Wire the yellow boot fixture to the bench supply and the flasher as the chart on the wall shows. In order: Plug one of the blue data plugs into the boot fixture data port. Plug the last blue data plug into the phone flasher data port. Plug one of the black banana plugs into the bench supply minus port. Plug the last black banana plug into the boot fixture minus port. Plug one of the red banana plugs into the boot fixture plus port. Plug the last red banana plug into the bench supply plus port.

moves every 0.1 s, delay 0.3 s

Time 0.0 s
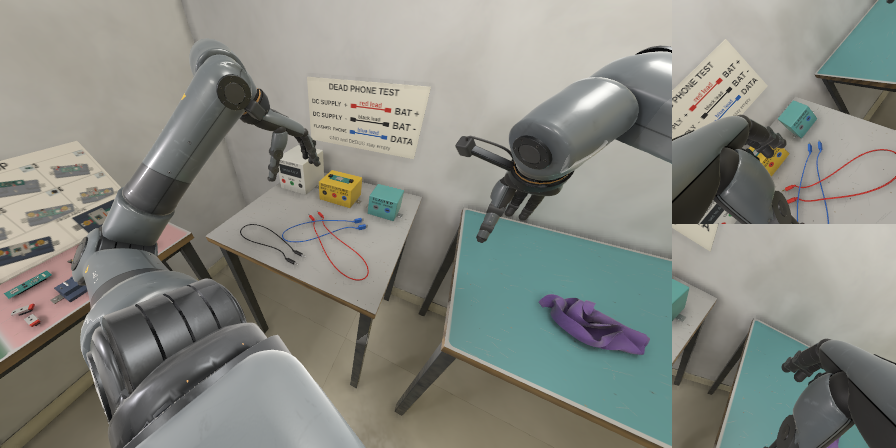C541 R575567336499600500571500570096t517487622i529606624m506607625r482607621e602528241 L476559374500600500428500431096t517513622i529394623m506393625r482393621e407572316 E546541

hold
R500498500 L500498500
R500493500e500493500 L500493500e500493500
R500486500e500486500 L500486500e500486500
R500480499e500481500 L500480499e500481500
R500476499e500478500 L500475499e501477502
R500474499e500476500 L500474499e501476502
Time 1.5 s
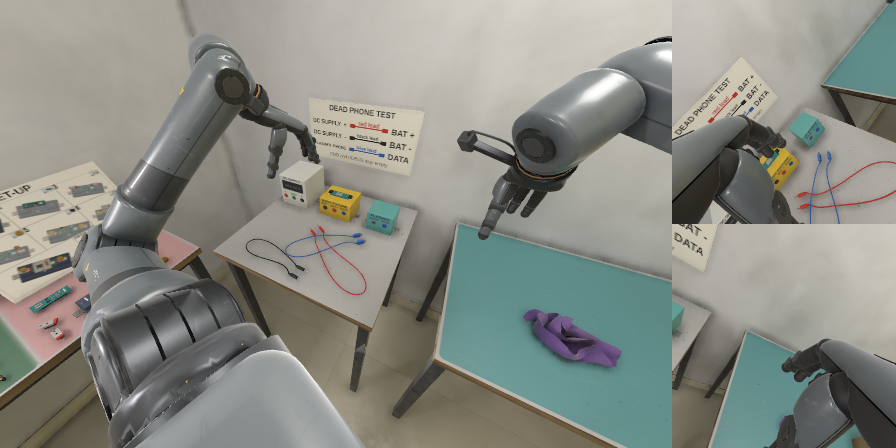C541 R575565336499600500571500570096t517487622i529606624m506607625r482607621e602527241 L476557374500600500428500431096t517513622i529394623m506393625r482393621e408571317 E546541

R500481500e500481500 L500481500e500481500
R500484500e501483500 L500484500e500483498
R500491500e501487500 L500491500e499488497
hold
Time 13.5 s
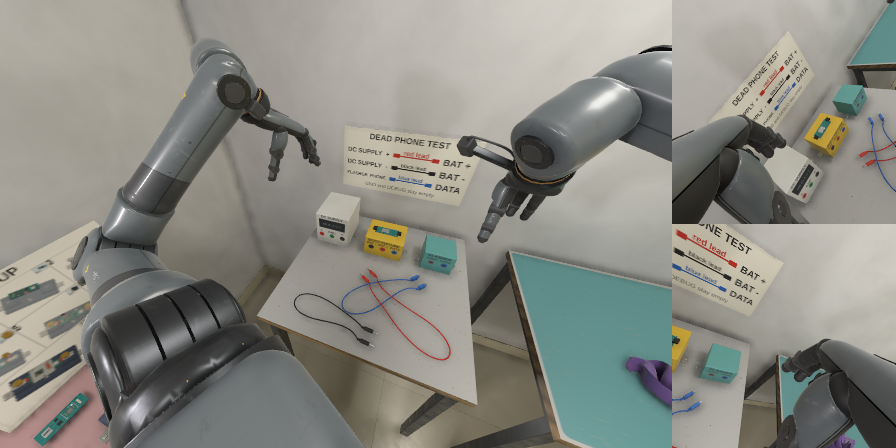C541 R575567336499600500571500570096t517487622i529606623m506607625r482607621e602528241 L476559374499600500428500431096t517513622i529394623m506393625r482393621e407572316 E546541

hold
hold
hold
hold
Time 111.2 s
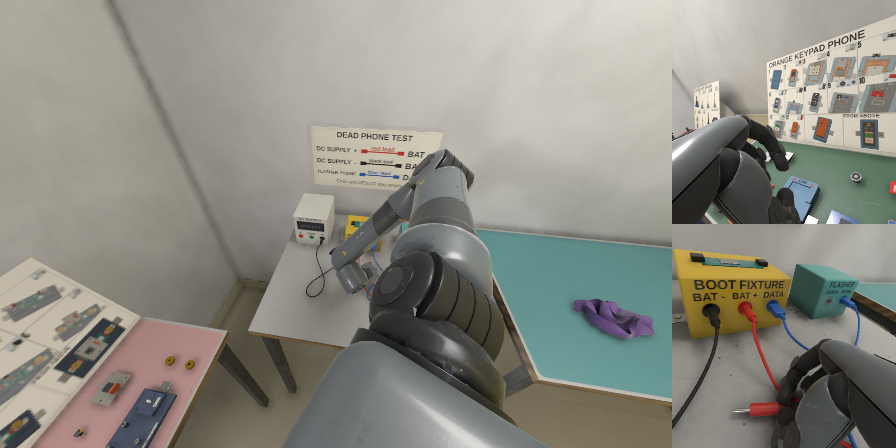C541 R520673380477592532585503553000t517535607i524551609m506544565r487542557e551553350 L378633187463593507573524564008t518471608i525436609m506457575r487460566e442564120 E444541

R500489500t502503499m500500501r500500501
R500489500m500500502
R500493500r500499502
hold
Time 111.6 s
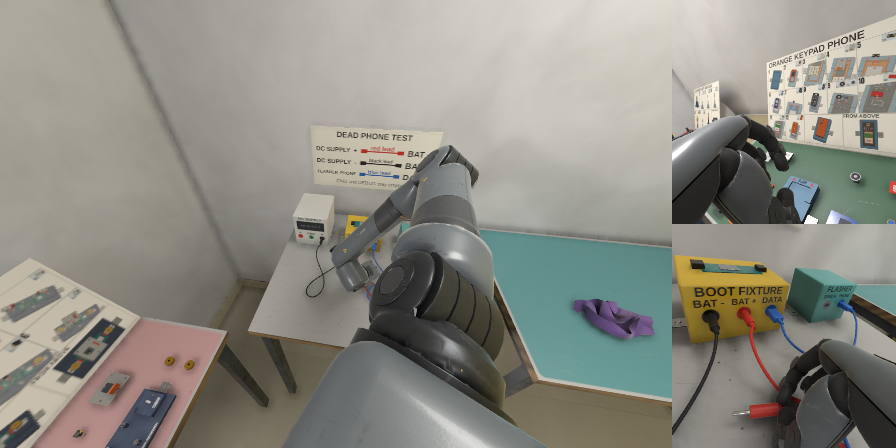C541 R520670380477592532585503553000t516535608i524551609m506545564r486543556e552550350 L378632187463593507573524564008t518471608i525436609m506457575r487460566e442564120 E444541

hold
R493485503497504501500
R485471506494508502500
R475466508491514504500t501504498m500500501r500500501
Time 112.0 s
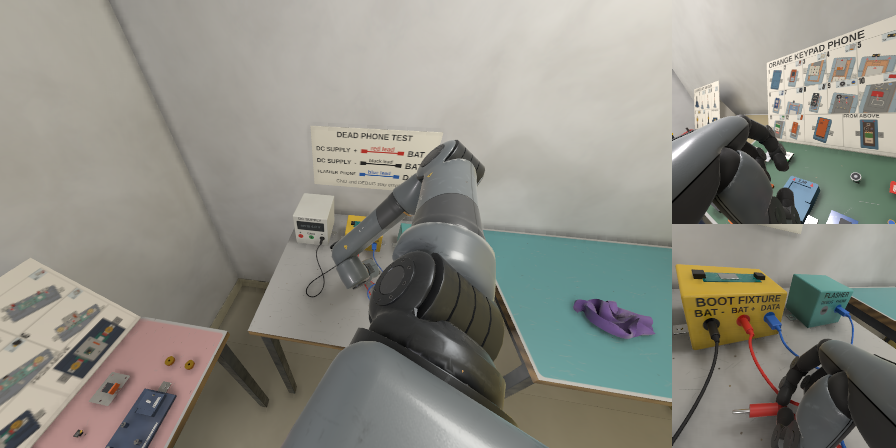C541 R520668380477592532585503553000t517535608i524551609m506545566r487542558e553549349 L378633187463593507573524564008t518471608i525436609m506457575r487460566e442564120 E444541

R466469509488519506500t501505498i499495497
R459482510486522509500t501506498i499494497m500500499r500501499
R455495510486524512500t502506497i500494496m500500498r500501498
R454503509487525514500t502505498
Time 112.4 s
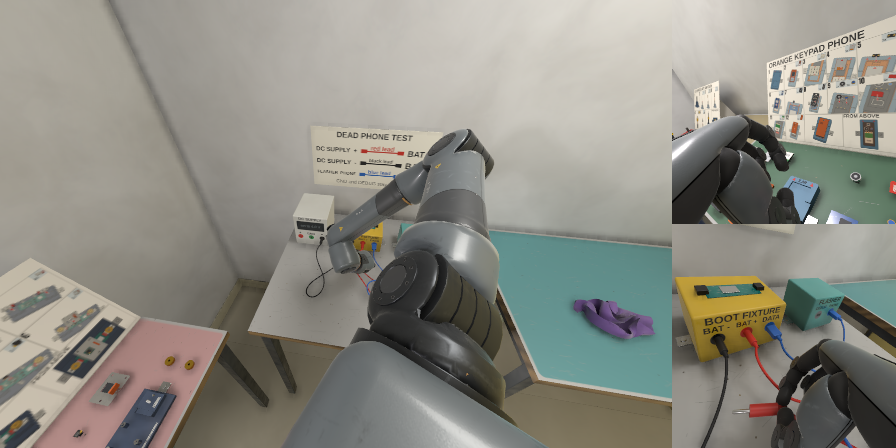C541 R514658382477594527590510542000t517535608i524551609m506545566r487542559e554543348 L378633187463593507573524564008t518471608i525436609m506457575r487460566e442564120 E444541

R454505507488525515500i500495497m500500501r500500501
R455506506490524516500r500499502e480518507
R456507506493524517500m500500502e483516505
R456507505495524518500m500499502r500499502e487515503
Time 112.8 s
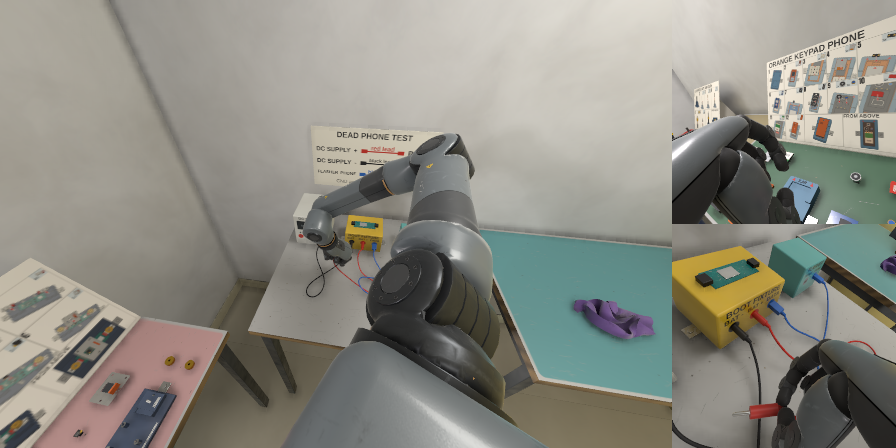C541 R492654386468593516594533498000t516535608i524550609m506545565r486543557e546550352 L378632187463593507573524564008t518471608i525436609m506457575r487460566e442564120 E444541

R457508505496524519500
R460508507498524518500
R466509510500521516500
R475511515501518514500
